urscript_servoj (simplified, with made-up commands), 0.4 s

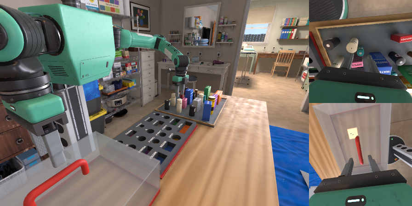R joints 86 97 -87 131 -91 88 -42, 364 -460 409, 0 1 -100, -97 25 0, 46. L joints 80 62 -100 115 78 -75 25, 496 318 280, 0 0 -100, 49 87 0, 42. Torso joints 665. Camera 627 -613 608, -29 88 -39, 95 31 -1
right: servoj([1.4949, 1.6914, -1.5223, 2.2791, -1.5805, 1.5372, -0.7329])
right: rq_move(148)
left: servoj([1.4030, 1.0904, -1.7447, 2.0015, 1.3572, -1.3118, 0.4301])
left: rq_move(157)
set_torso([0.665])

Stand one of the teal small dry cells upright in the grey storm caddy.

right: servoj([1.4942, 1.6912, -1.5231, 2.2791, -1.5815, 1.5360, -0.7326])
left: servoj([1.4004, 1.0892, -1.7557, 1.9995, 1.3456, -1.2980, 0.6570])
